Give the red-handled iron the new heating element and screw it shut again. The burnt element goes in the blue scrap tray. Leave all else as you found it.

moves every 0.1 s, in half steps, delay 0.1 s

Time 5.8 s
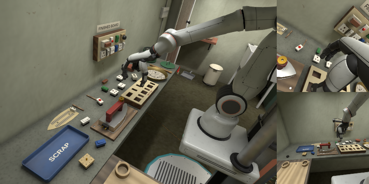C534 R512614445501600500417501556087t521511677i533617678m509622678r486557594l470555585e627503393

R488496473500520500500t500510500i500495500m500488500
R487498474500520500500t500510500i500495500m500495500
R489498476500520500500t500502500m500495500
R490498474500520500500t500503500m500497500
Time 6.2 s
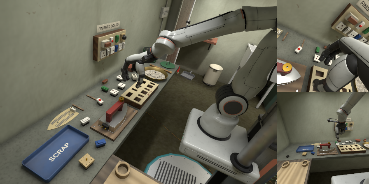C534 R510613439500600500428500570060t521526677i533606678m509608678r486557594l470555585e626503394

R490498474499520502500t500499500m500499500
R490498474499520502500t501513498i500494499m500495498r500500498l500500498
R489498476500520500500t500502500i500499500m500499500r499500500l501500500
R490500474500520500500t500508499i500496499m500495499r500500499l500500499
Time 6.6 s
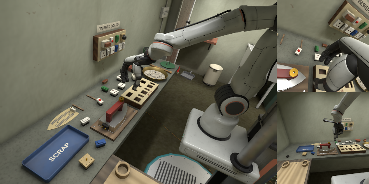C534 R508613434500600500439500579055t522528676i533603678m509605677r486557594l470555584e624503395

R490500474498518499500t499496501i500503501m500502501r500500501l500500501
R490498474498518499500
R491498475500520500500
R490498477500520500500i500501500
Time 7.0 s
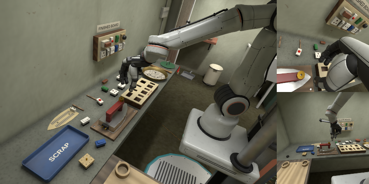C534 R505613428500600500451500587052t521530676i533603678m509604678r486557594l469555584e619503396

R489498476498520499500
R490498474498518499500
R491500475500518500500
R492498478500518500500
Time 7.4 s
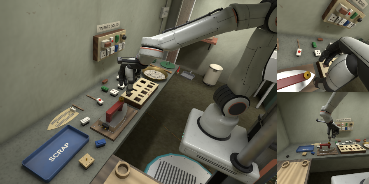C534 R503613423500600500465500594054t521529677i533604678m509604678r486557594l469555585e613503395

R492498481498514499500
R494498485498512499500
R494500488500510500500
R497500490500508500500
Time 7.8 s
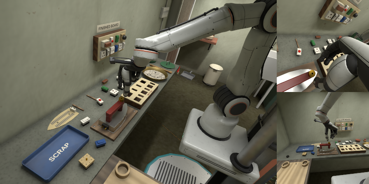C534 R501613418500600500476500597054t521529677i533604678m509604678r486557594l469555585e607504395

R499498494
hold
hold
hold
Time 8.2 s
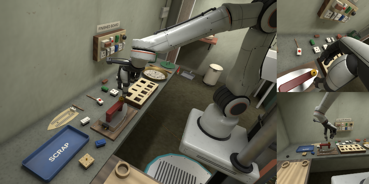C534 R500613417500600500480500598054t521529677i533604678m509604678r486557594l469555585e605504394

hold
hold
R504498501
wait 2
R502502501500502500500t500501500i500499500
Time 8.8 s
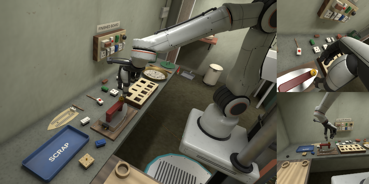C534 R501612417500600500480500598054t521529677i533604678m509604678r486557594l469555585e606504394

R502514501t500507500i500493500m500494500
R499528502t500512500i500487500m500489500
R499538502499500502500t500512500i500487500m500488500
R499538502t500511500m500488500
